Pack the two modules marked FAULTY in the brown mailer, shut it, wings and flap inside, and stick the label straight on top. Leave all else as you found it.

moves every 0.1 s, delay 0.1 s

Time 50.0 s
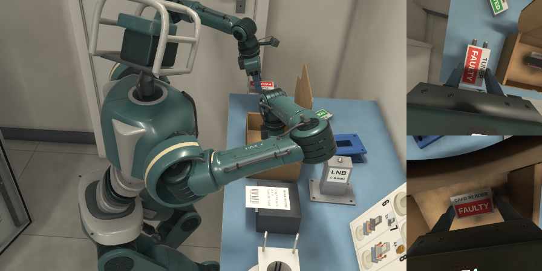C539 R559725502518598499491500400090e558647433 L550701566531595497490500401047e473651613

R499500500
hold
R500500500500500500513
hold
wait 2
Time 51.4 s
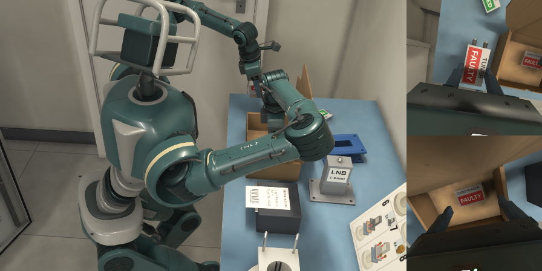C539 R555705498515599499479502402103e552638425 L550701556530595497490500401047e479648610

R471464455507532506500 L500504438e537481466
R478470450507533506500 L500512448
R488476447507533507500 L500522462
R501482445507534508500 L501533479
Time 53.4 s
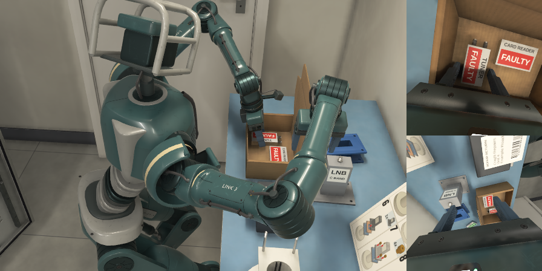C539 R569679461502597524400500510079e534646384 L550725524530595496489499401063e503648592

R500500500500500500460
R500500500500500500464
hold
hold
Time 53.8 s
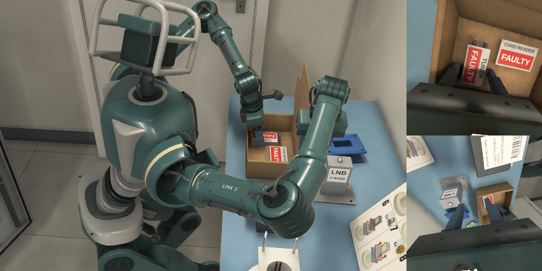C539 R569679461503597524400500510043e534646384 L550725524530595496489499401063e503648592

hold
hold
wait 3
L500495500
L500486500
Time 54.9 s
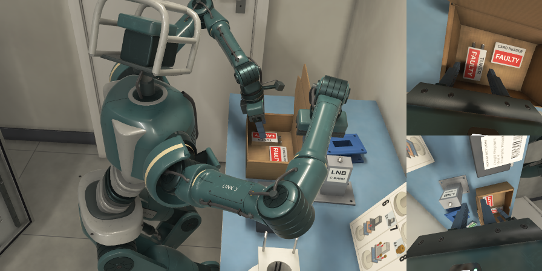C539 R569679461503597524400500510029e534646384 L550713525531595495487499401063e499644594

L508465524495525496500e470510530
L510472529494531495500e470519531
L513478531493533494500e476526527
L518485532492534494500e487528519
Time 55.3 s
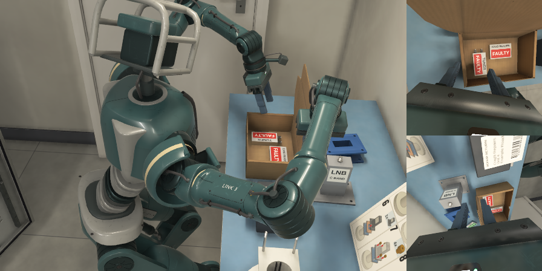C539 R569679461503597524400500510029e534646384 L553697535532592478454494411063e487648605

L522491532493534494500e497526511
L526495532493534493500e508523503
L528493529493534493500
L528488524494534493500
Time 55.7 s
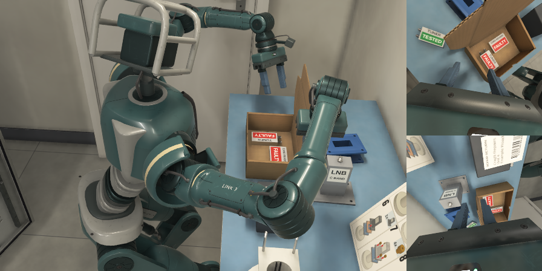C539 R569679461503597524400500510029e534646384 L563692549522586454417491445063e486660611

L527482517494532493500
L524477509495528494500
L521476504496525495500
L516480502497519496500
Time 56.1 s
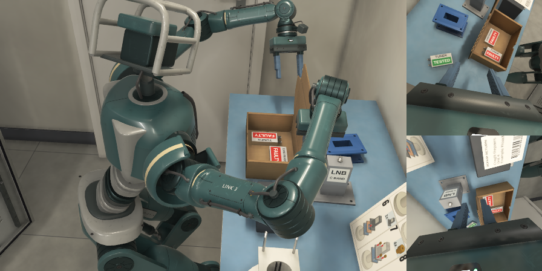C539 R569679461503597524400500510029e534646384 L574686557504579439401496489063e500663602

L511486501498513497500
L506492501
hold
hold
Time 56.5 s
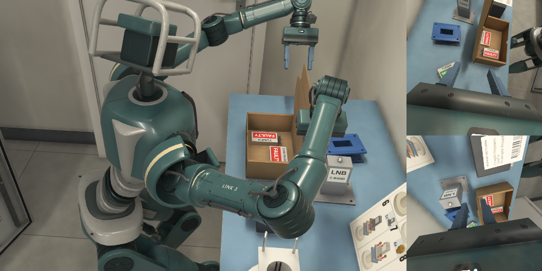C539 R569679461503597524400500510029e534646384 L579680557493577436401500510063e510660589

L500500500500500500500
R501500500
R502500500500499500500 B499501498
R503500501 L501500501500499500500 B498502496
R504500502500499500500 L501500502 B498504494
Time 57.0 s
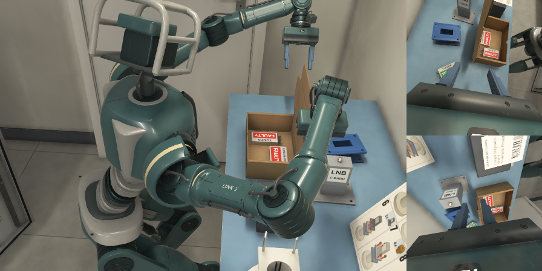C539 R569679461502597524400500510029e534646384 L579679557493577436401500510063e511660589

R505500503500499500500 L500500503500498500500 B497505493
R507500504500498500500 L500500504 B497506492
R507500504500498500500 L500500504500498500500 B496506490
R509500504500498500500 L502500504500497500500 B495507488
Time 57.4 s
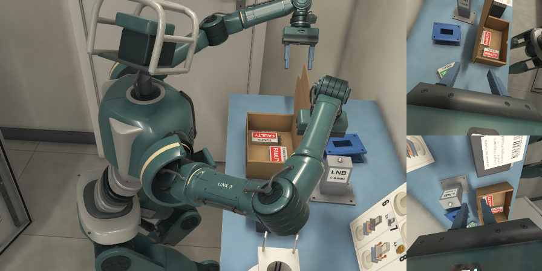C539 R569679461502597524400500509029e531646386 L579679557493577436401500510063e510660590

R510500504500497500500 L501500505500497500500 B495509486
R511500505500497500500 L501500506500497499500 B495510485
R512500505500497500500 L502501507500497500500 B494511484
R513500505500497500500 L501500506500497500500 B493511483
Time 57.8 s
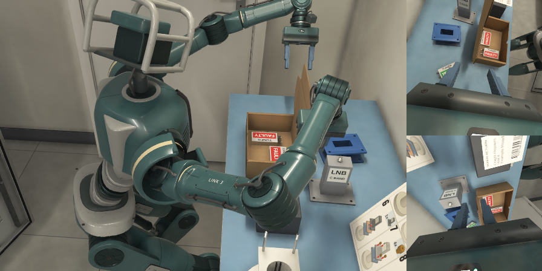C539 R569679461502597524400500510029e525645389 L579680557494577436400500510063e511660592

R513500506500496500500 L501499506500496500500e495496505 B493512482
R514500507500496500500 L501500508500496500500 B493512481
R515500507500496500500 L501500508500496500500 B493513480
R516500507500496499500e508495512 L501501507500496500500 B492514479
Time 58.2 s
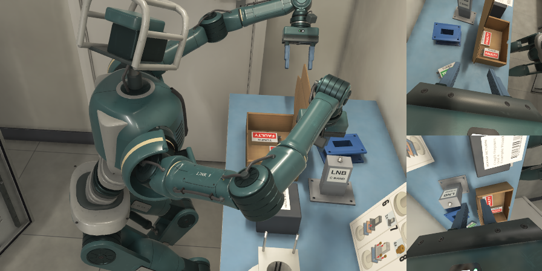C539 R569679461502597524400499510029e521644393 L579679557494577436400500510063e510659595

R516500507500496499500e508495513 L502500508500496500500 B492514479
R515500507500496500500 L502500509500496500500 B492514478
R516501507500495500500 L502500508500495500500 B492514478
R517500508500495500500 L502500508500495500500 B492515478
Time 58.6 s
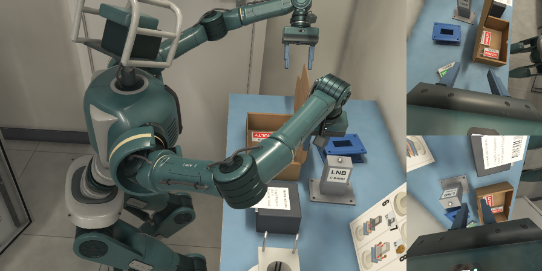C539 R569679461502597524400500510029e514642399 L579680557493577436401500510063e511659598

R517499508500496500500 L501500509500496500500 B492515478
R516500508500496500500 L501500509500496500500 B491515477
R516500507500496499500 L501500508500496500500 B491514478
R515500507500496499500 L501500507500496500500 B492514479
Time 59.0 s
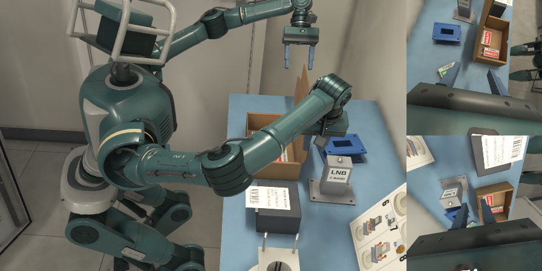C539 R569679461502597524400499510029e508642407 L579680558493577436401500510063e511660602

R516500507500496500500 L502500507500496500500 B493513479
R516501507500496500500 L502501507500496500500 B493513479
R514501506500496500500 L502500507500496500500 B493513480
R513500506500496500500 L501500508500496500500 B493512481
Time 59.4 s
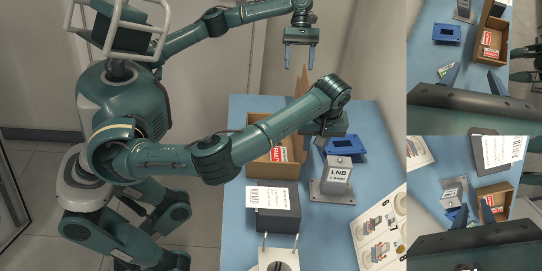C539 R569679461502597524401500510029e503643414 L579680557493577436401500511063e512660605

R513500506500496500500 L501500507500496500500 B493512483
R513500505500497499500 L501500506500497500500 B493511484
R511500505500497499500 L501500506500497500500 B494510485
R510500504500497500500 L501500505500497500500 B495509486
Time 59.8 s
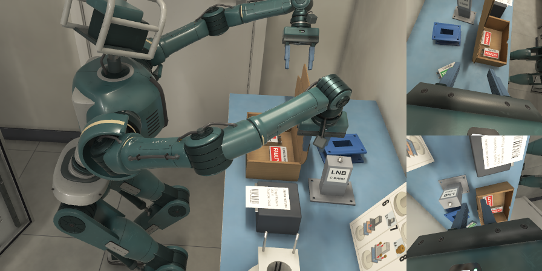C539 R569679461502597524400500510029e500644422 L579680557493577436401500510063e513660609

R509501504 L501500504500498500500 B496508487
R508500504500498500500 L501500504500498500500 B496507489
R507500503 L501500503500498500500 B496506491
R506500502500499500500 L501500503500498500500 B497505492
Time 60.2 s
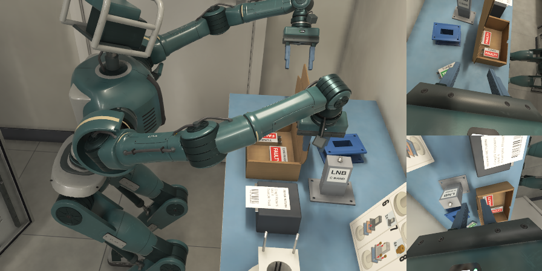C539 R569679461502597524400500510029e498644428 L579680557493577436401500511063e514661611

R504500502500499500500 B498504494
R503501501500499500500 L500500501 B498503496
R502500501 B499501498
hold
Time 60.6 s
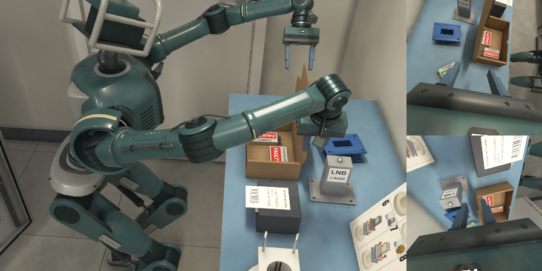C539 R569679461502597524401500510029e497645432 L579680557493577436401500511063e514661612

hold
hold
R500500500
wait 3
R499501501500500500494 L499503497500500500461
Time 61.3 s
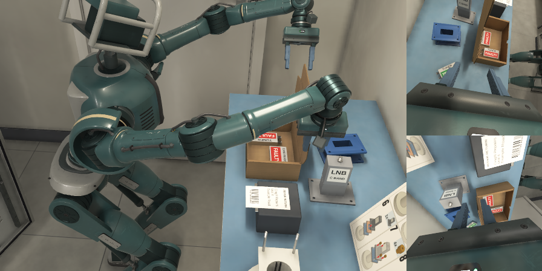C539 R569679461502597524401500510029e497645432 L579679557493577436401500511063e514661612

R499502502 L499507493500499500500
R500503508 L499512489
R500505515 L499515486
R501506519 L499517484
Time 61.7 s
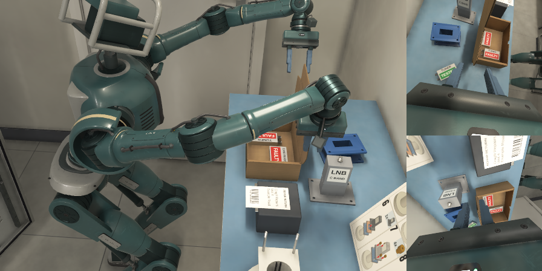C539 R569680463502597524401500510023e497645432 L579682554494577436401500510045e514662613

R501506519 L499516485
R501505515 L499512488
R501503510 L499509492
R501501505 L499504496
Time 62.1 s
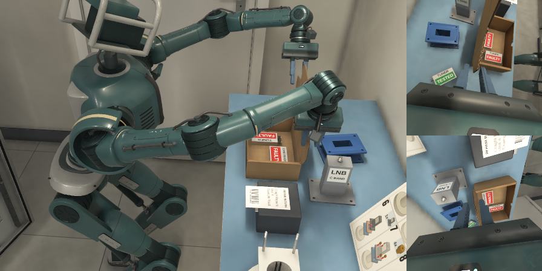C539 R569682470502597524401500510023e499646434 L578689548494577436400500510024e515666613

R500501502 L500501499
hold
hold
R500500500500500500494 L500500500500500500494
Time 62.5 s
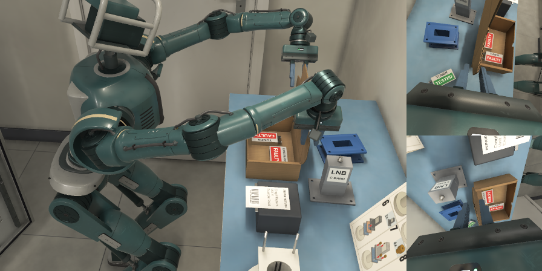C539 R569683472502597524401500510023e499646435 L578690547494577436400500510024e515666613

hold
hold
R500500500500500500494 L500500500500500500494
hold
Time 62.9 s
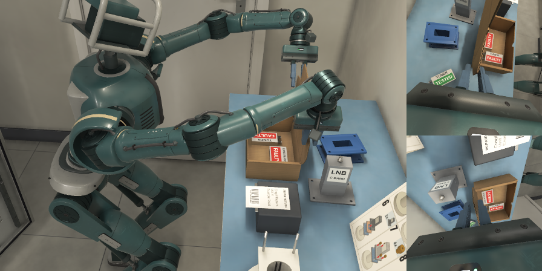C539 R569683472502597524401500510017e499646435 L578690547494577436400500510018e515666613

R500500500500500500496 L500500500500500500496
hold
R500500500500500500497 L500500500500500500497
hold
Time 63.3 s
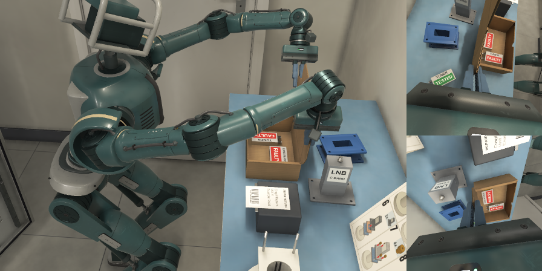C539 R569683472502597524401500510005e499646435 L578690547494577436400500510007e515666613

hold
R500500500501501500500 L500500500500499500500
R499500500501505500500 L498500500499495501497
R497500500501511500504 L496500500499490501500
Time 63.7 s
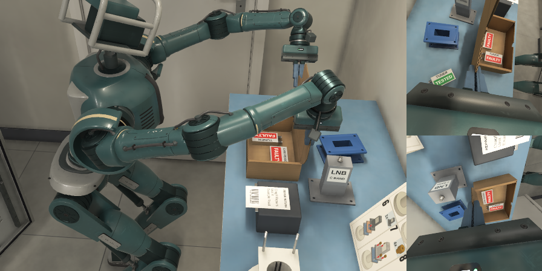C539 R569683472503597524401500512002e499646435 L578690547495577436400500508002e515666613

R495500501501519500500 L492501499500482500500e484498526
R493500502501525500500 L490501498500475500504e478495531
R492500503500528500500 L489502497500472501500e478495528
R493500504500530500500 L489502496500471501500e480492522
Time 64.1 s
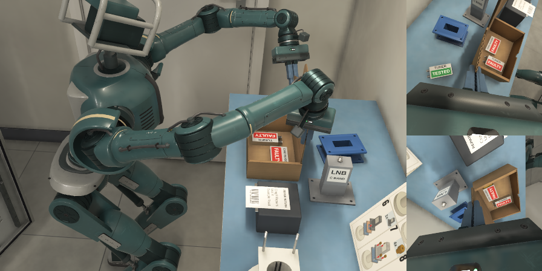C539 R566683473511597522411500545002e494642429 L574689547518576438404500473002e506665626

R494500505500530500500 L489502495500471501500
R494500505500530501500 L490503494500471501500
R494499506500530501500e491485503 L491503493501471502500
R494500506500530500500e491484505 L492504493501470501500
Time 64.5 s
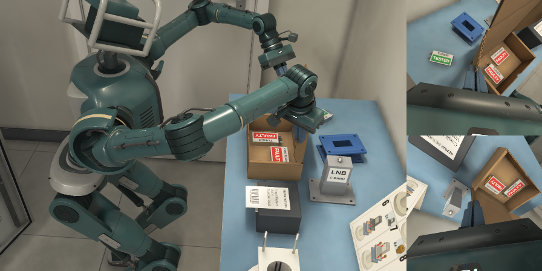C539 R564683475519597516435500576002e490639427 L570689544540576448421500439003e501661631

R494500507500530499500e492485505 L492504493500470500500
R493501507501530497500e491484506 L492505492500470498500
R492502507501530494500 L491507492499470495500
R490504508502530491500 L490509492498470492500
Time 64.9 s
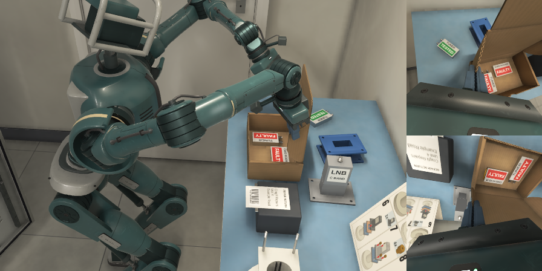C539 R561683479528596507473501596002e486632429 L565689540561573469454501411003e501653628

R488505507503528488500 L491511493497471489500
R487507506503526486500e484483504 L491512495496474487500
R486508504502519484500e487489500 L492514498496481485500
R486510502501512483500e490495495 L493515501497488483500
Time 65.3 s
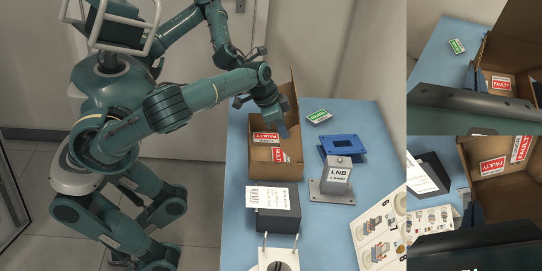C539 R555686483548588496510499599002e479624431 L560692536581558490489499401003e507649617

R486512500500506482500e494502490 L493516503498493483500
R486513499499503482500e500508488 L494516505499495482500
R488513498498502482500e503507493 L495516505499496482500
R489513498499502482500e505503501 L496516505499496483500
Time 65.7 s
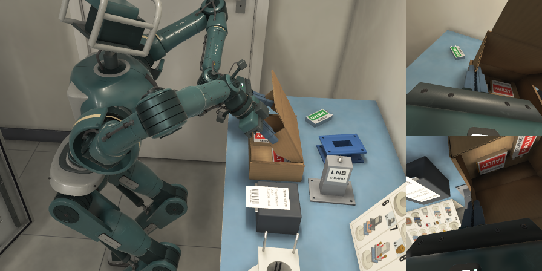C539 R549691484570571491516497599002e477624428 L556698535594532492493496400003e512653611

R492511498499502486500 L497513505499496487500
R495507499500501490500 L499509505499496491500
R498503498500501495500 L501506505
L502503505
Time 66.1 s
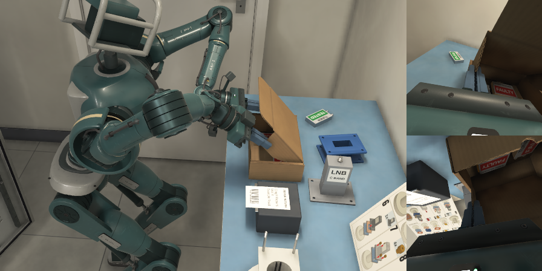C539 R546696484582556491514495599002e479625429 L554702536599514491492495400003e516659606

R500499498
hold
R500500500500500500500
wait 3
R500500500500500500500
hold
hold
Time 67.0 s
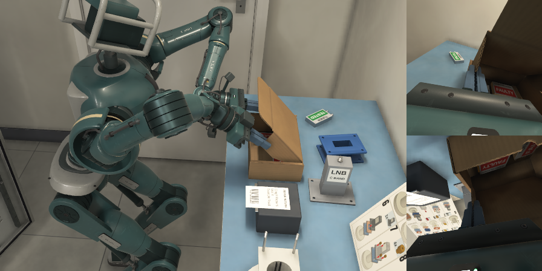C539 R546696485582556491513496599002e480626429 L554702536599514492493495400003e517660606

hold
R501500499500501500540
hold
hold
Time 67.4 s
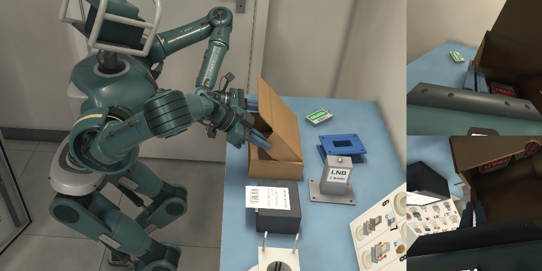C539 R546696484582556491514496599012e480626430 L554702536599514493494494400003e517660606

hold
hold
hold
hold
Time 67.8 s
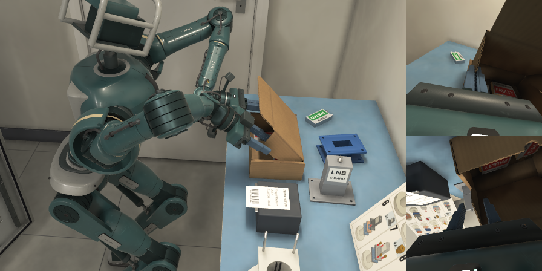C539 R546696484582556491514496599042e480626430 L554702536599514493494494400003e517660605

R496496500501501500500
R489491498
R483486494498497502500
R479482489494491504500e472500471
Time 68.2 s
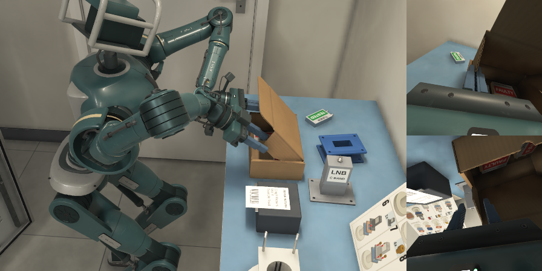C539 R543694484582557491514496599042e478625428 L554702536599514493494494400003e517660605

R481482483490484508500e466509459
R488486477487479511500
R497486480486476512500
R506483487485474512500e486519476
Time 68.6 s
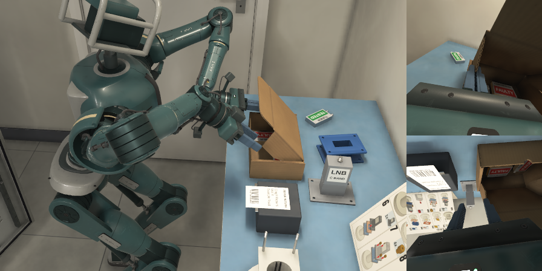C539 R536686476575566501489511599042e464628413 L554702536599514493494495400003e517660605

R514480494484473513500e506520487
R519478500484473513500e518509502
R522477506483473513500
R522476509483473513500
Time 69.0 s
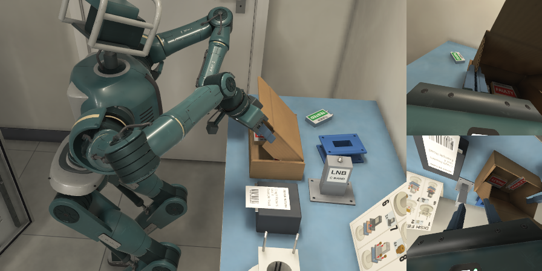C539 R543676474555583511444527578042e466633410 L554702536599514493494495400003e517660605

R521479515484473513500
R517484527486475512500
R513489541487477510500
R508493552488479509500
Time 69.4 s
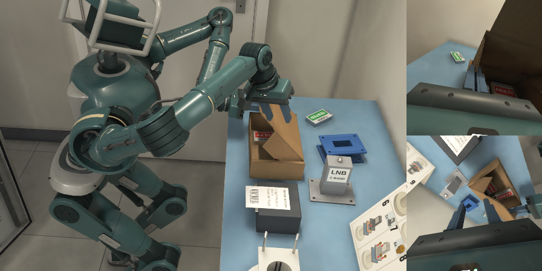C539 R550669483536593509417527549042e478630421 L554702536599514494494495400002e517660605

R504497557489481509500
R502501558489482509500e524498564
R500503549491485507500e517500557
R498503535494489504500
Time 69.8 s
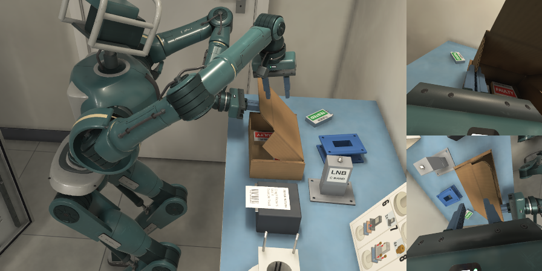C539 R552668507521598501404520519042e491628447 L554702536599514493494494400002e517660605

R499502520497493502500
R500501508499497501500
hold
hold
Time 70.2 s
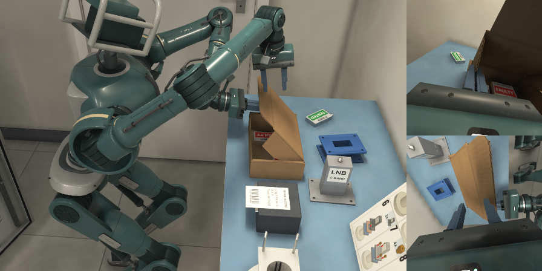C539 R552669514517598499402517510042e494629459 L554702536599514493494494400002e517660605

hold
hold
R501500500
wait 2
R500505503499499500500
R498511505499498500500
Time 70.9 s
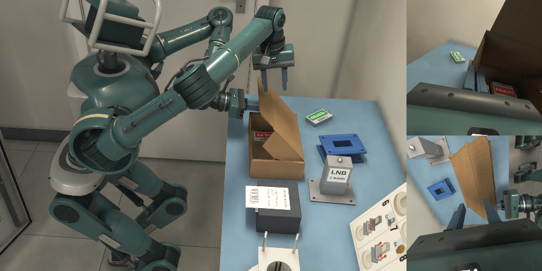C539 R552669514518598499402518510042e495629459 L554702536599514493494495400002e517660605

R494519505
R491524503499499501500
R493528501
R499531500500500500500
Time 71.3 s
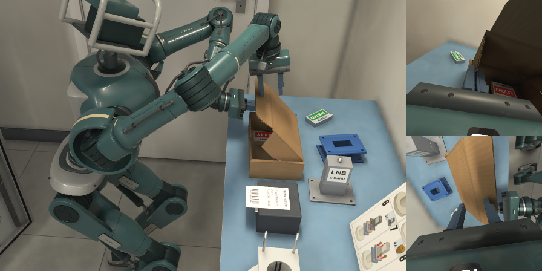C539 R549675516518598498402518508042e495630458 L554703537599514493494495400003e517660605

R508530499
R514525498 L501499501500499500500
R515519499
R512514499
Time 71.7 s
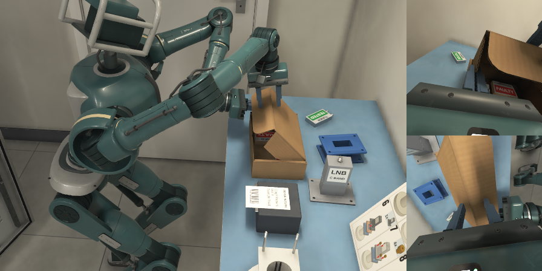C539 R551685516516599498402517508043e498633456 L554703537599515495495495400003e517660605

R507508499
L499499499
hold
hold
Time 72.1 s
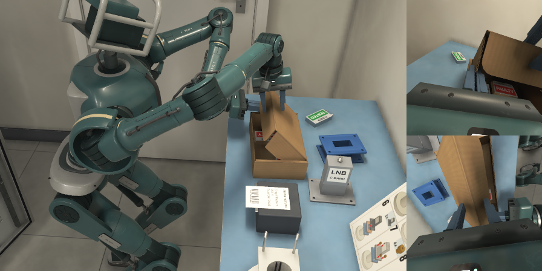C539 R553688516517599498402517508042e499635457 L555703537599514495495495400002e517660605

L500500500500500500500
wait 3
R502502499500500500495 L500500500500500500516
hold
hold
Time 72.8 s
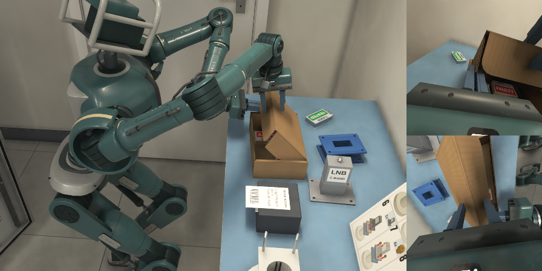C539 R553688516517599498402517508041e499635457 L554703537599514495496496400008e517660605

R502502500500500499495
hold
R501502500500501500495
hold
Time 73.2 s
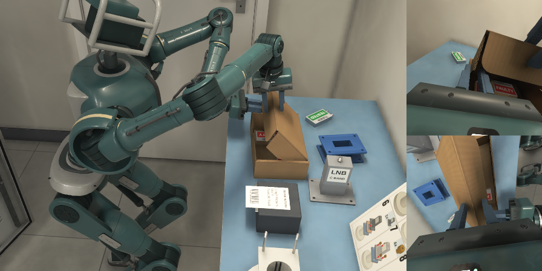C539 R554689516518598498402518507035e499635457 L554703537599514495495496400018e517660605

R500502500500500500496
hold
R500501500
L497500500
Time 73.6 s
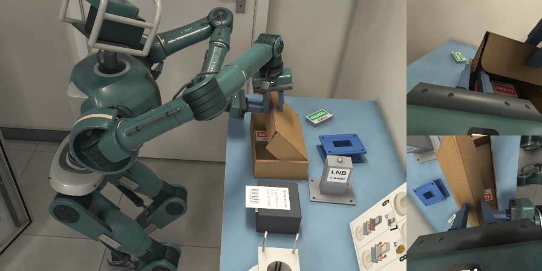C539 R554689516518598498402518508030e499635456 L554703537599514495495495400018e517660605

L487499500
R500501500500500501496 L479498502
R500501500500500501509 L476498508501497502500e501498496
L481498516505496506500
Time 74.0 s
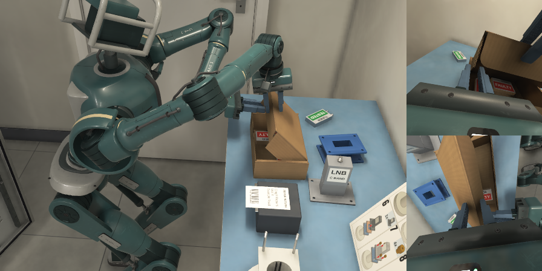C539 R554689516518598498402518507028e499635457 L548702538599515495496495400018e517660604

L491498514506497506500
R501501500500501500500
hold
hold
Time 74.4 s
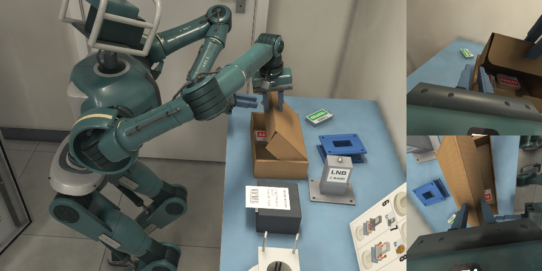C539 R554689516517598498402517508030e499635457 L545702542598521500500501400018e516658607

R500500500500500500500
L500500500
hold
hold
